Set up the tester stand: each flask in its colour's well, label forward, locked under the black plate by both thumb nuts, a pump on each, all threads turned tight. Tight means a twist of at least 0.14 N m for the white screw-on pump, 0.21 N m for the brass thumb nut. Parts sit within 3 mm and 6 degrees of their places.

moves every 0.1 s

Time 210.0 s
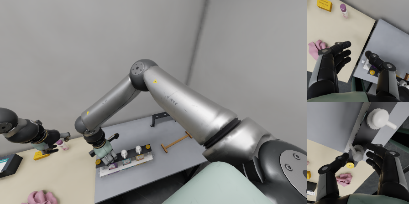C541 R438663321500600500576500434042t500469645i523528646m500528647r477528647e495544332 L382636325483593532579494561035t500528644i523475647m500475646r477475646e372535239

R501512499t500511500i500489500m500489500r500489500
Rt500510500i500495500m500498500r500495500
Rt500499500i500495500m500501500r500495500
Rt500506498i500498499m500493498r500497499
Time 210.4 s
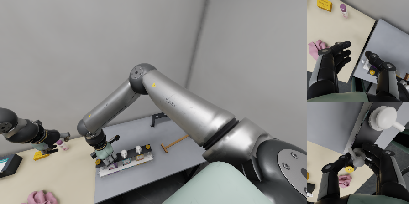C541 R437666321500600500576500435032t500476645i523519646m500526647r477519647e495546332 L382636325483593532579494561035t500528644i523475647m500475646r477475646e372535239

R502500500t500518493i500491497m500484495r500491497
Rt500529486i500487494m500479493r500486494
R501499501t500529486i500488495m500479493
R501499500500514500500i500491497m500474491r500490496
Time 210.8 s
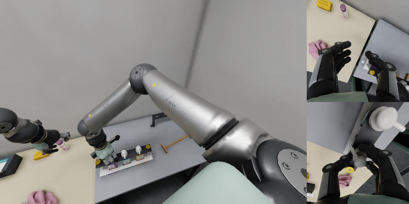C541 R438666322500600500576500435028t500481643i523509642m500527647r477510643e495546331 L382636325483593532579494561035t500528644i523475647m500475646r477475646e372535239

R501499500500536500500t500522490i500497500r500496499
R502499500500551500500t500515494i500500501m500475493r500500501
R502499500501554500500t500516494e506517506
R502499499501554500500t500518493i500498500m500474492r500498500
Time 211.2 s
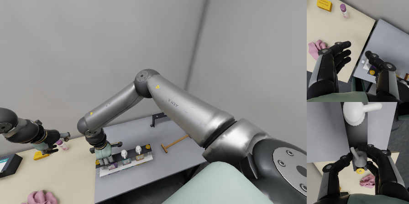C541 R438666322500600500530500405028t500481643i523509643m500527647r477510644e498553334 L382636325483593532579494561035t500528644i523475647m500475646r477475646e372534239

R502499500501554500500t500521491i500497499m500473491r500496499
R502499500500554500500t500520492r500497499e505517504
R501499500500554500500t500519492i500498499m500475492r500498499
R501499499500554499500t500517493i500499500m500478494r500499500
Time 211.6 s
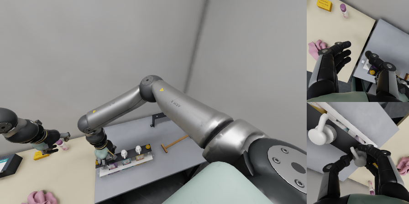C541 R438666322500600500442500419028t500481644i523508643m500527647r477509644e501560337 L382636325483593532579494561035t500528644i523475647m500475646r477475646e371535239

R501499499501554499500t500516494r500501500
R501499499501554500500t500515494i500501500m500477493e502515500
R500499498501554500500t500514495r500501501e501510499
R501499498500554500500m500479494r500501501e498505499
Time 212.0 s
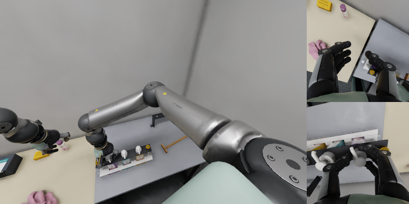C541 R438666321500600500403500477029t500480644i523509643m500526647r477510644e503566337 L382636325483593532579494561035t500528644i523475647m500475646r477475646e371535239

R500499499500554500500t500514495m500478494r500501501e498503499
R501500499500555499500t500514495i500501501m500481495e499500499
R501500499500555499500t500514495m500478494
R501499500501541500500t500513495i500503501m500480494r500498499
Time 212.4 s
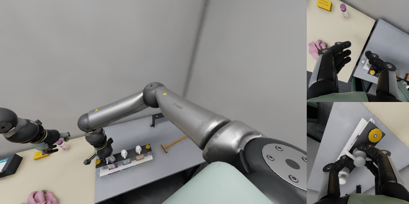C541 R438666321500600499422500563028t500480644i523508643m500526648r477512645e504567337 L382636325483593532579494561035t500528644i523475647m500475646r477475646e372534239

R502499501501519500500t500512496m500484496r500496498
Rt500511496i500503501r500498499
Ri500503501m500480494
Rm500481494r500501500
Rt500505498i500501500m500491498
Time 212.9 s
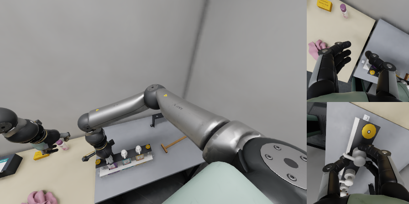C541 R438666321500600500433500574030t500479645i523509643m500526648r477510644e504569337 L382636325483593532579494561035t500528644i523475647m500475646r477475646e372534239

Rt500501500i500500499m500500501r500499500
Rt500499500i500501500m500501500r500501500
Rm500501500
Rt500499500i500503501r500502500
Ri500504501m500502500r500502500
Rt500495499i500510501m500505499r500507500
Rt500492500i500519503r500513502
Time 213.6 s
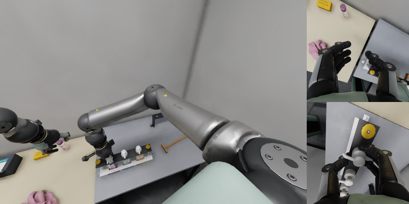C541 R438666321500600500433500575035t500476645i523510643m500529648r477512644e504569337 L382636325483593532579494561035t500528644i523475647m500475646r477475646e372534239

Rt500491500i500521503m500501499r500513502
Rt500496500i500511502m500498499r500510502
Rt500499500i500503501m500497499
Rt500502500m500497499
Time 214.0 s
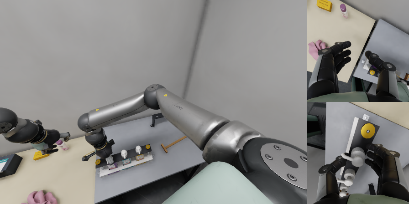C541 R438666321500600500434500575044t500469645i523529646m500531647r477525646e504569337 L382636325483593532579494561035t500528644i523475647m500475646r477475646e372534239

R501499499499486500500r500502500
R501500500499465500500t500500501m500499500r500500501e494489498
R501499500500465501500t500503500i500497500m500497500r500496500
R502499500500483501500t500505500i500495500m500496500r500495500
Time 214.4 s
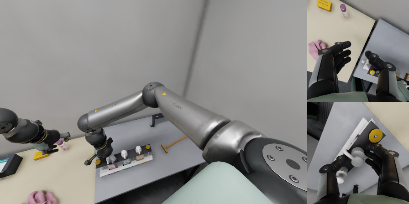C541 R438667321500600500411500546040t500470645i523527647m500528646r477526647e503566337 L382636325483593532579494561035t500528644i523475647m500475646r477475646e372535239

R502499500500496500500t500506500i500495500m500495500
R502499500m500496500
Rt500504499m500499500r500498500
Rt500509497i500496499m500496499r500495499
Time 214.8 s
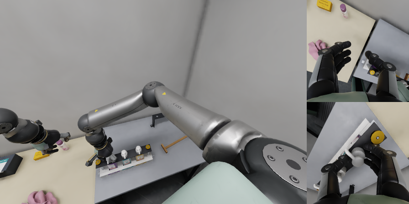C541 R438667321500600500409500542032t500475645i523522647m500524647r477522647e503566337 L382636325483593532579494561035t500528644i523475647m500475646r477475646e372535239

R501499499500496500500t500513495i500495498m500494498r500493498
R501499499500489500500t500509497i500496499m500495499r500496499
R501499500500488500500t500502499i500501500m500497499r500501500
Rt500497501i500503501m500499500r500504501
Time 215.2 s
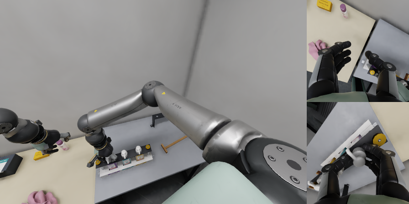C541 R438667321500600500405501531031t500477644i523519646m500526647r477518645e502565337 L382636325483593532579494561035t500528644i523475647m500475646r477475646e372535239

Ri500504501m500499500r500505501
Rt500498501i500503501m500501500
R502499499t500498500i500503500r500503500
Rt500497500i500503500m500502500r500503500
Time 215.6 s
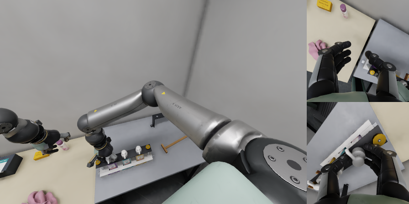C541 R438667321501600500405501531034t500475645i523522646m500526647r477522646e502565337 L382636325483593532579494561035t500528644i523475647m500475646r477475646e372535239

Rt500493500i500507500m500505500r500507500
Rr500507500
Rt500496500i500505500m500502500
hold
Ri500504500
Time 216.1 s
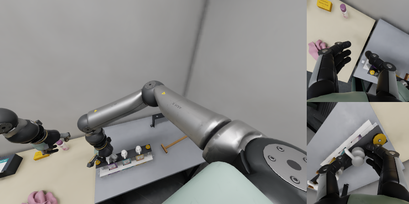C541 R438667321501600500405501531044t500469645i523528646m500530647r477529646e502565337 L382636325483593532579494561035t500528644i523475647m500475646r477475646e371535239

Ri500504501
hold
Ri500504501
Ri500504501
R501489500i500505501
R501472500e500474502
R509458496502495503500i500501500e510462509
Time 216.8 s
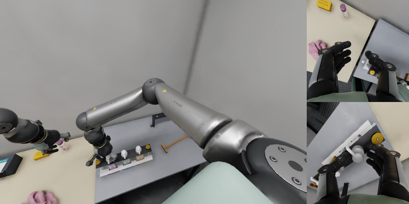C541 R438661321500600499405500531044t500469645i523532647m500530647r477529646e503560337 L382636325483593532579494561035t500528644i523475647m500475646r477475646e372535239

R522453489504488506500i500499499r500501500e527463517
R535457484506482510500t500496500i500502499m500504500r500504500e538470518
R543467480509477512500t500492500i500506500m500507500r500508501
R540478481509478510500t500489500i500509500m500510500r500510500
